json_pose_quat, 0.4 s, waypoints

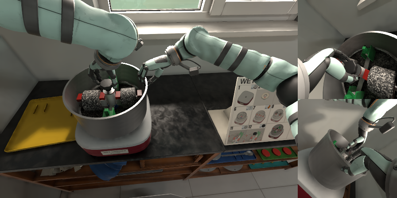R 504 -29 252, -4 37 -93, -10 92 37, 0, tips 12 32 104, 17 44 104, 3 44 105. L 490 101 272, 1 -3 -100, -50 -86 2, 49, tips 13 -8 105, 18 -70 106, 4 -70 105. Base. Camera 157 -8 563, 66 -6 -75, -8 -100 1
{"right": {"position": [0.504, -0.029, 0.252], "rotation": [0.011, 0.056, -0.980, -0.190], "gripper": 0.000, "thumb": [0.012, 0.032, 0.104], "index": [0.017, 0.044, 0.104], "middle": [0.003, 0.044, 0.105]}, "left": {"position": [0.490, 0.101, 0.272], "rotation": [0.011, 0.965, -0.261, 0.009], "gripper": 0.049, "thumb": [0.013, -0.008, 0.105], "index": [0.018, -0.070, 0.106], "middle": [0.004, -0.070, 0.105]}, "base": [0.000, 0.000, 0.000]}

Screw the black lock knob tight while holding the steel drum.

{"right": {"position": [0.504, -0.029, 0.253], "rotation": [0.011, 0.055, -0.980, -0.191], "thumb": [0.014, 0.045, 0.099], "index": [0.017, 0.036, 0.101], "middle": [0.004, 0.039, 0.102]}, "left": {"position": [0.489, 0.103, 0.272], "index": [0.018, -0.071, 0.106], "middle": [0.004, -0.071, 0.105]}}
